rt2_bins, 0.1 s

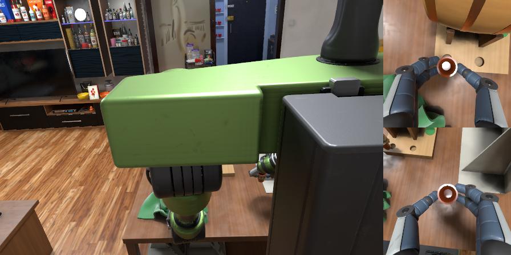R 508 -34 941, 61 7 -79, 19 -98 6, 29, tips 0 -23 145, 12 23 146, -12 23 146. L 681 224 875, 50 0 -87, 0 -100 0, 30, tips 0 24 146, 12 -23 146, -12 -22 146. Base. Camera -288 182 1552, 89 5 -44, 3 -100 -6

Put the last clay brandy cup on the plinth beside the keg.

0 128 128 128 128 128 128 226 128 128 128 128 128 128 128 128 128 130 128 128 127 129 128 225 128 128 128 128 128 128 128 128 128 128 128 128
